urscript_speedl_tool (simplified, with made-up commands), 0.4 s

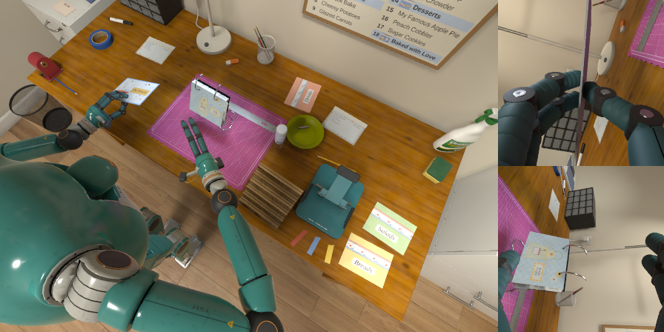R -182 665 335, -46 15 87, 3 -98 19, 120, tips 0 -69 145, 12 68 146, -12 68 147. L -480 759 556, 64 4 77, 16 97 -18, 0, tips 0 8 145, 12 -5 146, -12 -5 146. Base. Camera 948, -1 94 35, 100 1 0

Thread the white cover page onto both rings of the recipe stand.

right: speedl(in_tool([0.000, 0.000, 0.000, 0.00, 0.00, 0.00]), a=5)
right: rq_move(12)
right: set_thumb([0.000, 0.000, 0.000])
right: set_index([0.000, 0.000, 0.000])
right: set_middle([0.000, 0.000, 0.000])
left: speedl(in_tool([0.113, -0.116, 0.235, -0.09, -0.01, -0.07]), a=5)
left: rq_move(255)
left: set_thumb([0.000, 0.000, 0.000])
left: set_index([0.000, 0.000, 0.000])
left: set_middle([0.000, 0.000, 0.000])
set_base([0.000, 0.000, 0.000])
